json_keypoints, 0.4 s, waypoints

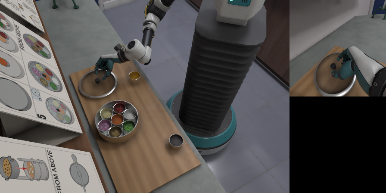R 370 -554 69, 68 -30 -67, -41 -91 0, 25, tips 15 19 124, 15 74 125, 6 43 74, -10 40 66, -21 39 60. Base. Camera 1003 -101 886, -56 -20 -80, -31 95 -2
{"arm": {"points": [288.2, -517.7, 149.3, 378.9, -533.3, 69.0, 360.4, -574.4, 68.8], "thumb": [15.0, 18.7, 124.4], "index": [14.6, 74.1, 125.4], "middle": [6.4, 43.3, 73.9], "ring": [-10.0, 39.9, 66.0], "little": [-21.0, 38.9, 59.6]}, "base": [0.0, 0.0, 0.000]}

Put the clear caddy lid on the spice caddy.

{"arm": {"points": [305.5, -525.3, 125.3, 394.9, -543.8, 45.0, 379.1, -579.0, 44.8], "thumb": [15.9, 24.3, 123.4], "index": [16.1, 65.6, 124.4], "middle": [6.4, 43.5, 73.7], "ring": [-10.0, 40.2, 65.9], "little": [-20.6, 38.8, 59.4]}, "base": [0.0, -0.1, 0.001]}
